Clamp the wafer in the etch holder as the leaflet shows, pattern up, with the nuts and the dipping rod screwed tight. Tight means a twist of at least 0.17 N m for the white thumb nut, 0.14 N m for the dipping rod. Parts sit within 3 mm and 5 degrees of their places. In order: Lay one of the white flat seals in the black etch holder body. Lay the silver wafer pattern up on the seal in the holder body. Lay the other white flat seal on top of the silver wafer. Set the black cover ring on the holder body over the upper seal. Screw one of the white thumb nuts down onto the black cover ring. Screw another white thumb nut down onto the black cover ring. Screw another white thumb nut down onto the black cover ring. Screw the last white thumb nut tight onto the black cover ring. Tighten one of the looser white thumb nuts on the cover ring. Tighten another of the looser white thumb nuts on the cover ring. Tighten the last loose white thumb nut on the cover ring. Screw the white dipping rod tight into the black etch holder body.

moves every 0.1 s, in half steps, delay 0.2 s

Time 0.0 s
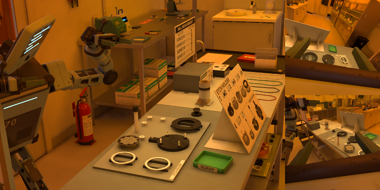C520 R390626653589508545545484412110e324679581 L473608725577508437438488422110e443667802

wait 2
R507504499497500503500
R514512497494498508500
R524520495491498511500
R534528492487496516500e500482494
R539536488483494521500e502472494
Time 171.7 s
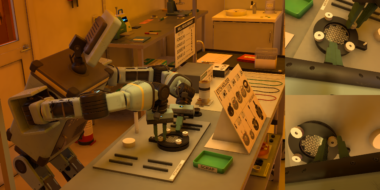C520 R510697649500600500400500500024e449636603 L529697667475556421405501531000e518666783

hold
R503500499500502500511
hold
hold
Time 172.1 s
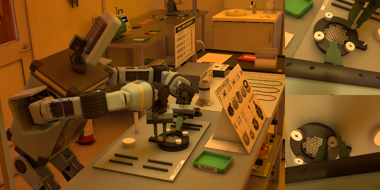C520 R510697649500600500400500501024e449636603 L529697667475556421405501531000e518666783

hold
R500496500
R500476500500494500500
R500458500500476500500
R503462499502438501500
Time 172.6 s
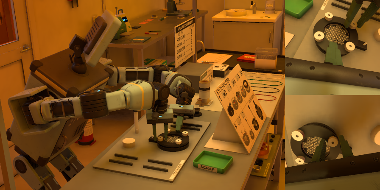C520 R510697649500600500400500502034e449636603 L529697667475556421405501531000e518666783

R503474499502406501465 L499508502
R501480498500394500500 L500488500
R499480497498390499500 L501466498507496505500
R494480493502388496500 L502456496518482518500
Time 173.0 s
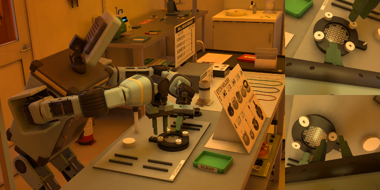C520 R510689649500600501413500451017e448635603 L529697667475557422405500531000e518665783

R485484485505390493500 L502466494531466534500
R470490468507392488500 L505474489541452547500
R464496457512396481500e443520429 L507482488545442553536e504432458
R481500462518402473500 L507488488548434552500e502428453
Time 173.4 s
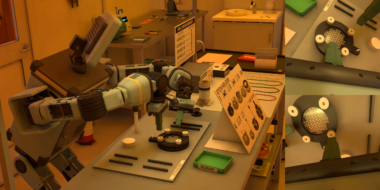C520 R508685647503600504478504403000e444637596 L530689666477565427403478511000e519654778

R508498475524408462500 L506494490550428551500e496428446
R546498493534418449500 L508498490547422548500
R571500506540430439500 L508498490547418543500
R565512511542446435500 L509498489545418538500
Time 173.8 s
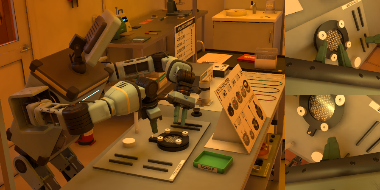C520 R505684640515596522542513410000e434643585 L531687664481579441422451460034e519642770

R543530511543462438500 L506500490543416533500
R522542509536476450500 L506502490541412528500
R508546506524486467500 L506504490540410523500
R503542503511494483500 L508506492538408518500
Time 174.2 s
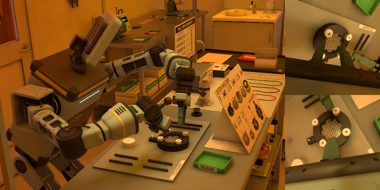C520 R518688642540567562582505442000e425669579 L533686662488592463487461409036e515629753

R501536503 L508510492536406513500e468468426
R501528503 L508512492534406507500
R499522502 L508514490532410502500e475500429
R500516500 L506514492524428499500e482510443
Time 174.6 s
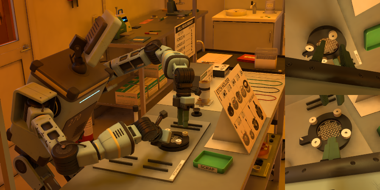C520 R518696642544558569584500446000e423676578 L535688660494598482547486413036e510623741

L504512495516448498500e486508460
L505506498510472498500
R497516501498500504500
hold
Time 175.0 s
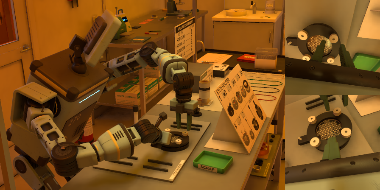C520 R519697642545556569584499446000e423677578 L536690658500600499588500452036e506624728

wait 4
L501502498
hold
hold
L502502501500498500500
L505506504500486500500
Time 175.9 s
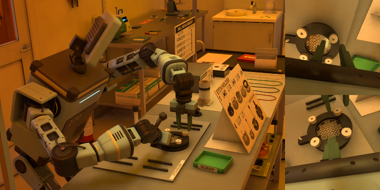C520 R518697642545556569584499446000e422677578 L536690658500600500588500453036e506624728

L506510507499474502500
L505512509499470502500
L506512507500470500500
L505518504500482500500
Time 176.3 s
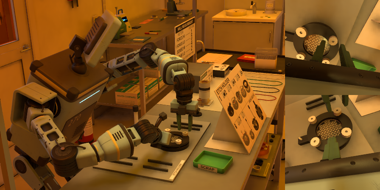C520 R518697642545556569584499446000e422677578 L537692660500600500595500468036e506624729

L502526501500494500500
L502524501
L503514499
L501508498
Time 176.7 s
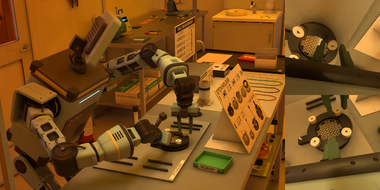C520 R518697642545556569584499446000e422677578 L537696660500600500597500476036e507625729

hold
L500502500
hold
L502500501500500500464
hold
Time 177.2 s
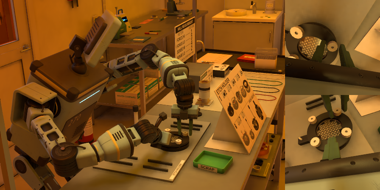C520 R518697642545556569584499446000e422677578 L537697660500600500597500476036e507626729

hold
hold
L501500498500508500500
L501500498500546500500
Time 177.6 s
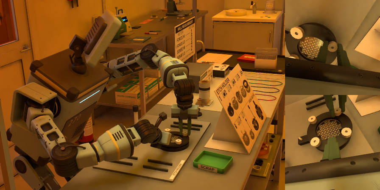C520 R518697642545556569584499446000e422677578 L537697660500600500597500476023e507626729

L501500498500588500500
L501500498500608500500
L501500498500612500500
L501500498500612500500
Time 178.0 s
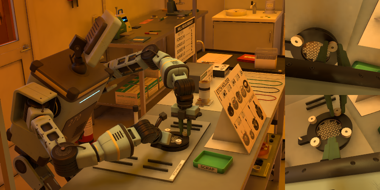C520 R518697642545556569584499446000e422677578 L537697660500600500583500444023e508627730

L503500499501612498500e506510502
L503500499499612497500
L503500499498612499500
L503500499498612499500
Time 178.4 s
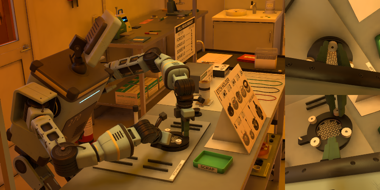C520 R518697642545556569584499446000e422677578 L537697660500600501513501401022e510631731

L503500499498612499500
L503500499498612499500
L503500499498612499500e505508504
L503500499500614500500
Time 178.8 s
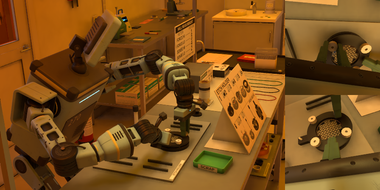C520 R518697642545556569584499446000e422677578 L537697660500600500427500432022e512635733

L503500499500614500500
L503500499500614500500
L503500499498614499500
L502500501500614500500e502508505
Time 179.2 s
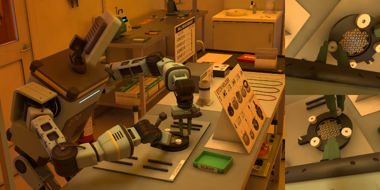C520 R518697642545556569584499446000e422677578 L537697660500600500400500509022e513638733

L500500500501614498500
L500500500501614498500
L500500500500616500500
L500500500500618500500e501504503
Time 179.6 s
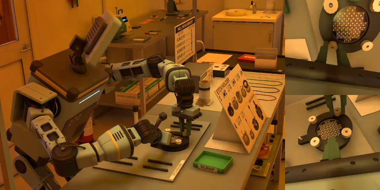C520 R518697642545556569584499446000e422677578 L537697660500600500440500580022e513640733

L500500500500610500500
L500500500500568500500
L502500501500526500500
hold
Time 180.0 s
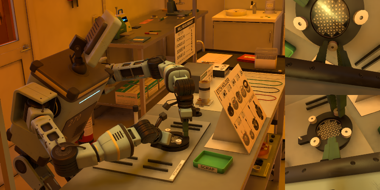C520 R518697642545556569584499446000e422677578 L537697660500600500509500600025e514641733

hold
L500500500500500500512
hold
hold
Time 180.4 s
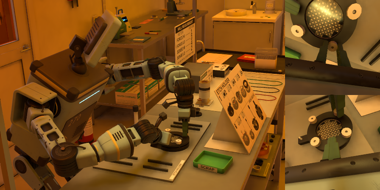C520 R518697642545556569584499446000e422677578 L537697660500600500520500598023e514641733

hold
L500500500500498500500
L500482500500494500500
L497468501500484500500
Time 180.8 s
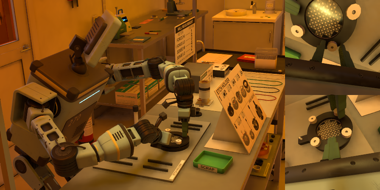C520 R518697642545556569584499446000e422677578 L537697660500600500520500598035e514641734

L496474500500452500500
L497490501502418501500
L497498501501400503500
L496500500499396502500e497484501
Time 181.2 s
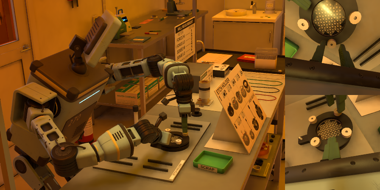C520 R518697642545556569584499446000e422677578 L536692660501600500494500600035e513638734

L495500502500396500500
L495498502500396500500
L495500502499394502500
L495500502499396502500
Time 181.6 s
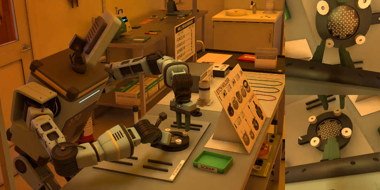C520 R518697642545556569584499446000e422677578 L535692661500600500419500559035e513635735

L495500502500396500500
L493500501500396500500e494478500
L491502501499396502500
L488500502500396500500
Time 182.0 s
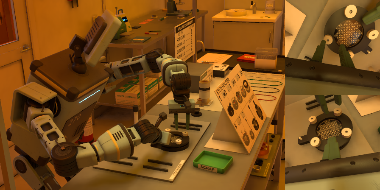C520 R518697642545556569584499446000e422677578 L534692662500600500401500484035e512632735

L484500507502394501500
L480498507499396502500
L479500509499396502500e490468509
L477498508499396502500e487464505
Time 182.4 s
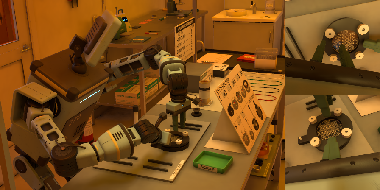C520 R518697642545556569584499446000e422677578 L530692663500600500442500418035e511627737

L473498508502394501500e487468505
L470498509502396501500e486468507
L466498510499396502500e484464508
L465498512499400502500e482464508
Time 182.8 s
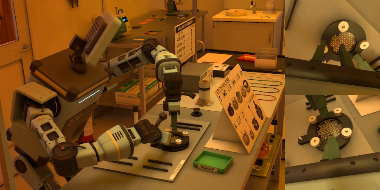C520 R518697642545556569584499446000e422677578 L524691665500600500518500402035e508620738

L472498510502418501500e492482510
L480500507502440501500e504502510
L490502504499466502500e507506509
Le505504504
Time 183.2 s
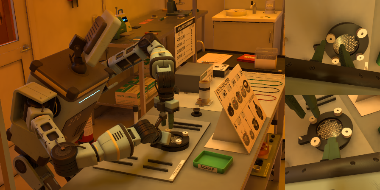C520 R518697642545556569584499446000e422677578 L517690667500600500572500430035e506615740

hold
hold
L510508506500512500500
L516518513500520500500
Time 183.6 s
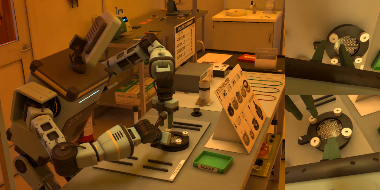C520 R518697642545556569584499446000e422677578 L517691667500600500575500434035e507616741

L513526510500514500500
L506528502
L501522498
L501514498
